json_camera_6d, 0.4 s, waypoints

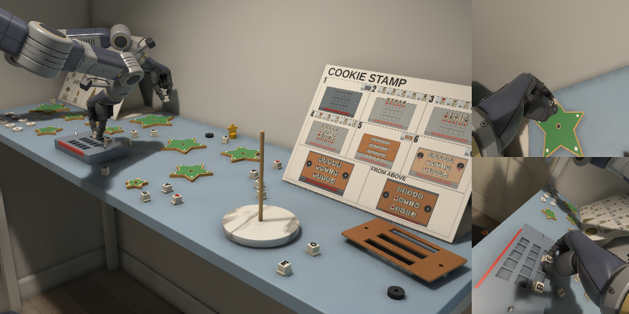R -393 -73 1434, -13 92 37, -68 -36 65, 3, tips 15 35 124, 16 61 125, 7 45 63, -10 42 56, -22 41 51. L -238 -206 1688, 20 96 17, -63 26 -73, 3, tips 16 -34 124, 16 -60 125, 6 -45 63, -10 -43 56, -22 -42 51. Base. Camera 473, 0 -94 -34
{"right": {"position": [-0.393, -0.073, 1.434], "rotation": [-0.726, 0.166, -0.668, -0.675, -0.356, 0.646], "gripper": 0.003, "thumb": [0.015, 0.035, 0.124], "index": [0.016, 0.061, 0.125], "middle": [0.007, 0.045, 0.063], "ring": [-0.010, 0.042, 0.056], "little": [-0.022, 0.041, 0.051]}, "left": {"position": [-0.238, -0.206, 1.688], "rotation": [0.754, -0.038, -0.656, -0.626, 0.261, -0.734], "gripper": 0.003, "thumb": [0.016, -0.034, 0.124], "index": [0.016, -0.060, 0.125], "middle": [0.006, -0.045, 0.063], "ring": [-0.010, -0.043, 0.056], "little": [-0.022, -0.042, 0.051]}, "base": [0.000, 0.000, 0.000]}

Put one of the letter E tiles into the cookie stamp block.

{"right": {"position": [-0.393, -0.070, 1.436], "rotation": [-0.729, 0.224, -0.647, -0.684, -0.283, 0.672], "gripper": 0.000, "thumb": [0.017, 0.052, 0.118], "index": [0.018, 0.045, 0.119], "middle": [0.007, 0.045, 0.063], "ring": [-0.010, 0.042, 0.057], "little": [-0.021, 0.041, 0.051]}, "left": {"position": [-0.238, -0.206, 1.688], "rotation": [0.754, -0.037, -0.656, -0.626, 0.262, -0.734], "gripper": 0.000, "thumb": [0.018, -0.050, 0.119], "index": [0.019, -0.043, 0.119], "middle": [0.006, -0.045, 0.063], "ring": [-0.010, -0.042, 0.056], "little": [-0.021, -0.041, 0.051]}, "base": [0.000, 0.000, 0.000]}
